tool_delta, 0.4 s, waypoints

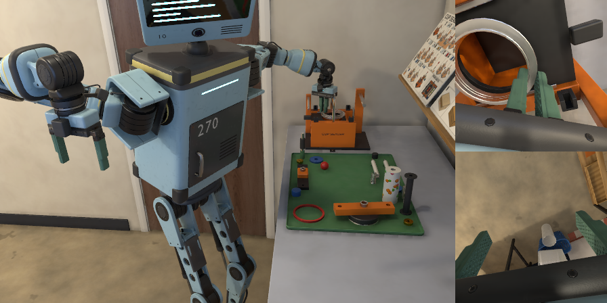R -355 393 832, 1 100 0, 91 -1 -42, 110. L 419 694 1876, -1 100 1, -76 -1 65, 11. Base. Camera 1627, -3 43 90, 100 7 0

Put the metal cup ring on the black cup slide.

R500500500500500500500 L500500502500500500489 B500500500
